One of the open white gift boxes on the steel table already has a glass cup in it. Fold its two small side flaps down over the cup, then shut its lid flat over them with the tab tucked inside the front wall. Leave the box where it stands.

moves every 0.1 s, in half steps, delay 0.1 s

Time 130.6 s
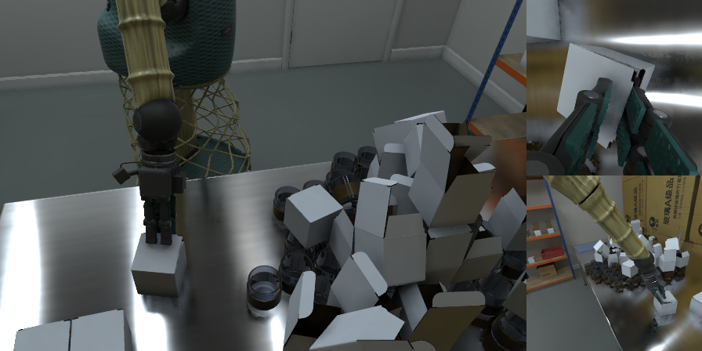C542 R454665394498593463507537593017e432522491

hold
R500500507500498500510
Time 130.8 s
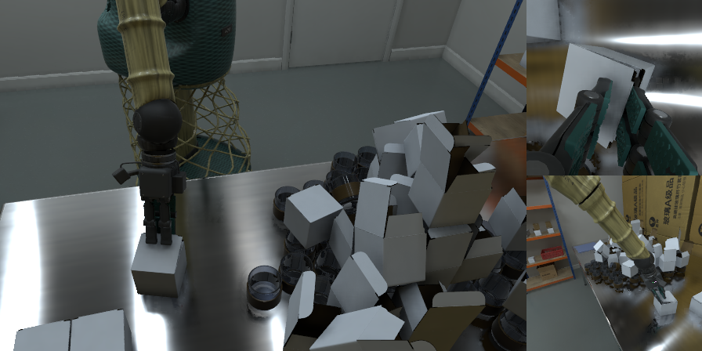C542 R454665394498593463507537593017e432522491

R499500512
R501502513
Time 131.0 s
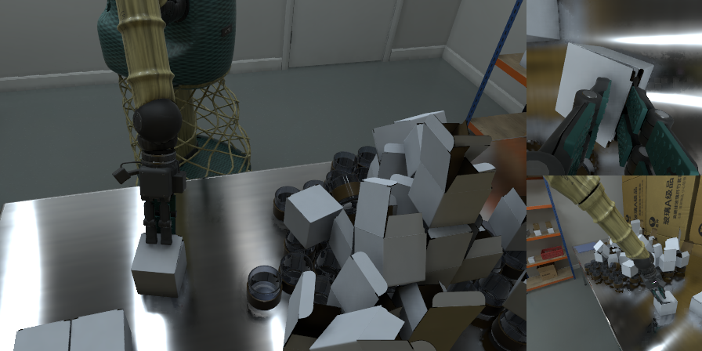C542 R454666394498593463506537593025e432521491

R502504508
R502508504
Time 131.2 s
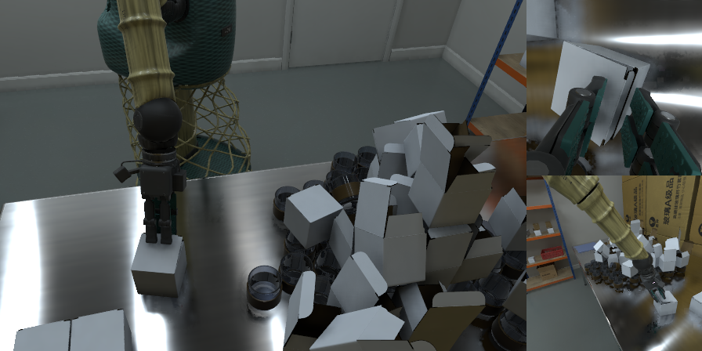C542 R454666396498593463506537593027e432521492

R502512501
R500512500
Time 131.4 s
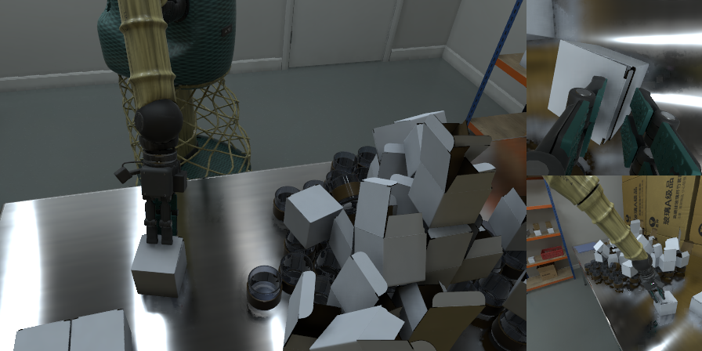C542 R454667396498593463506537593027e433521492

R499510502
R499508502
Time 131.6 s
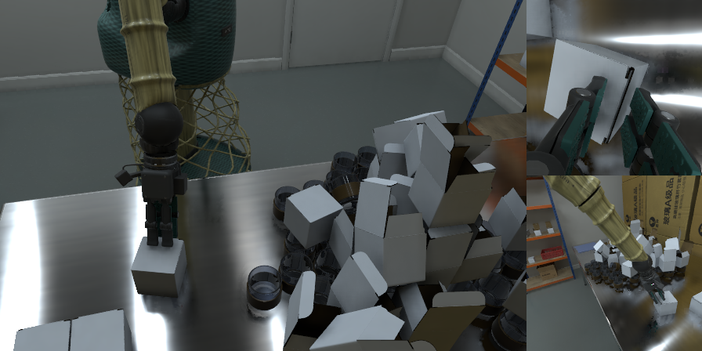C542 R454669396498593463506537593027e434522491

R500506500
hold
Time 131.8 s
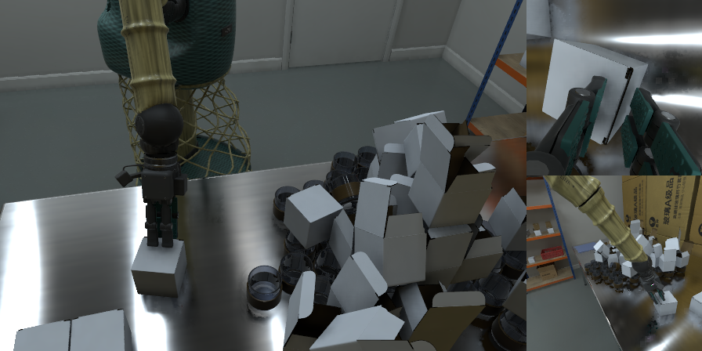C542 R454669396498593463506537593028e434523490

hold
R501478510500502500504
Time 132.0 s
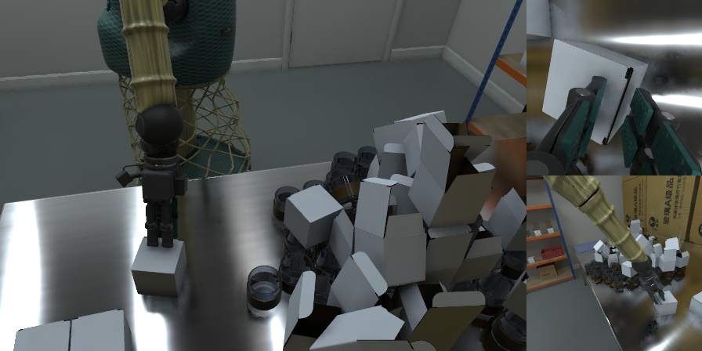C542 R454669396498593463506538593027e435523491

R501450520500502500527
R503430536498500499500
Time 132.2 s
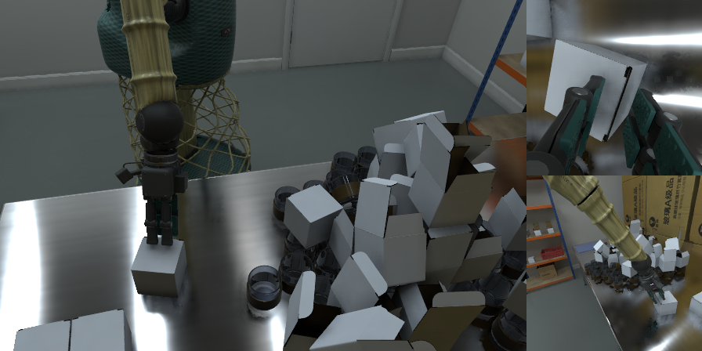C542 R455664397497593462507538592044e434519495

R502424547496500499536
R503424553494500501500
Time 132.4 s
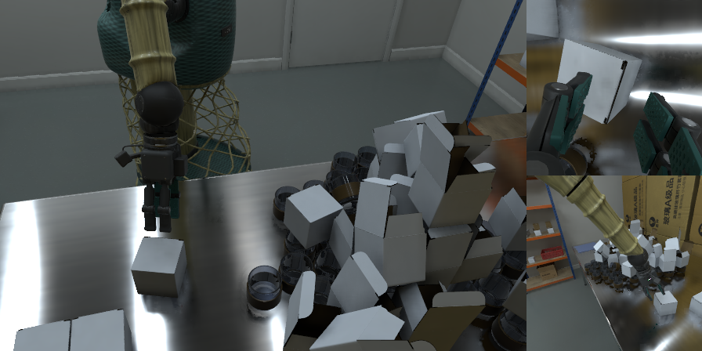C542 R455658401498592461507539592058e433516498

R505430554494500501500
R503456536
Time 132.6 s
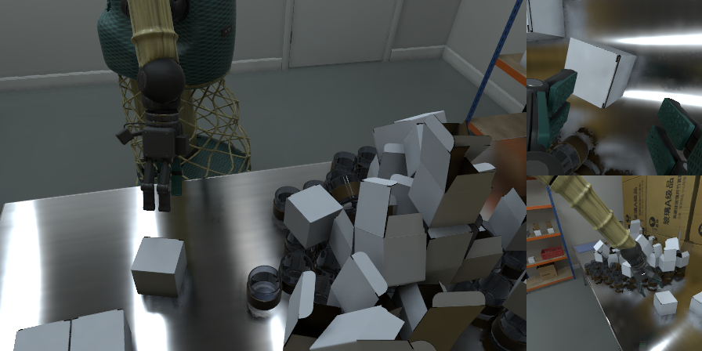C542 R455648409498591459506542591080e433508511

hold
R499502497
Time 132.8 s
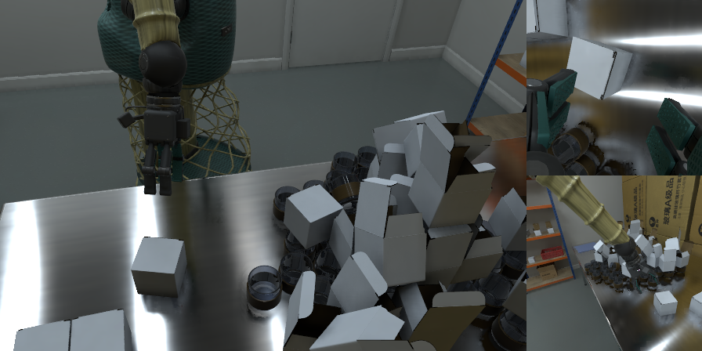C542 R455646410498591458507542590080e433506513

hold
hold
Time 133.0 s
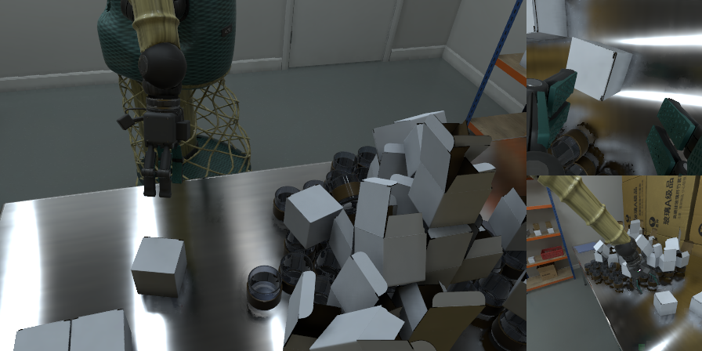C542 R455647409497591459507541591080e433506513

hold
hold
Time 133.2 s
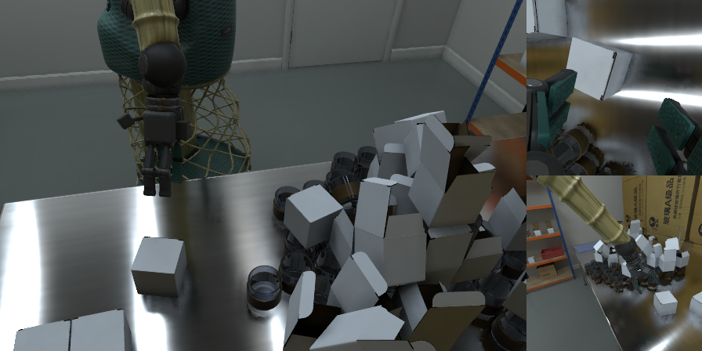C542 R455646410497591458507542591080e432506513

hold
hold
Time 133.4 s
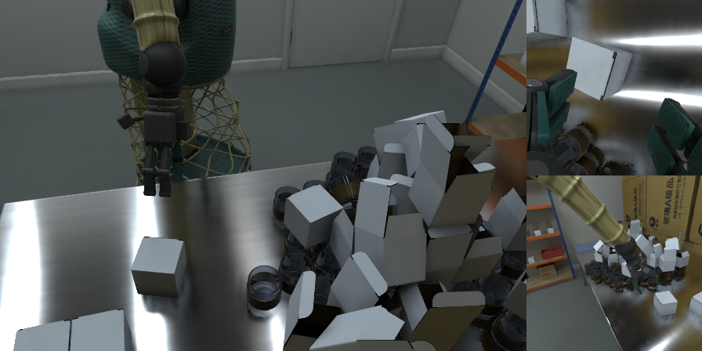C542 R455646410497591459507541591080e433506513

hold
hold
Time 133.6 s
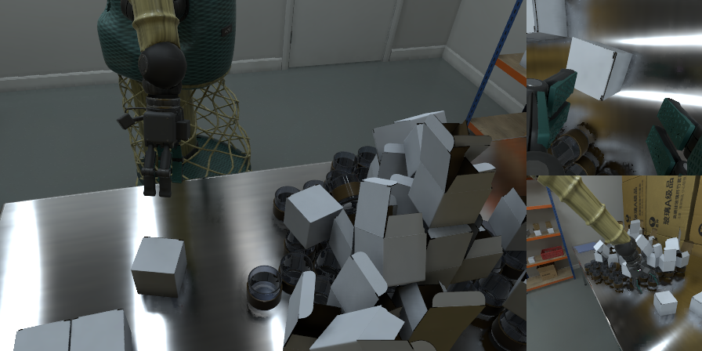C542 R455646410497591459507542591080e433506513

hold
hold
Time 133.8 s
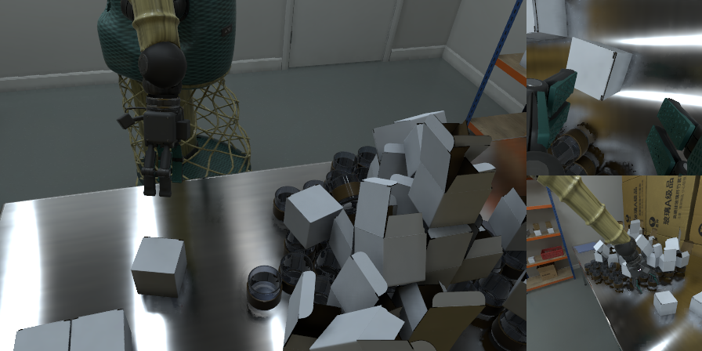C542 R455646410497591459507541591080e433506513

hold
hold
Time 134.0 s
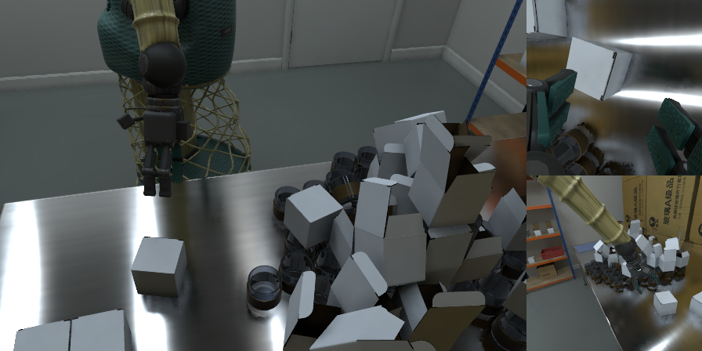C542 R455646410497591459507542591080e433506513

hold
hold
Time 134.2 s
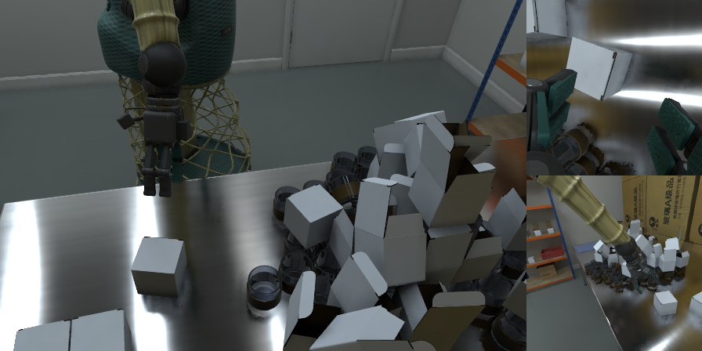C542 R455646410497591459507542591080e433506513

done
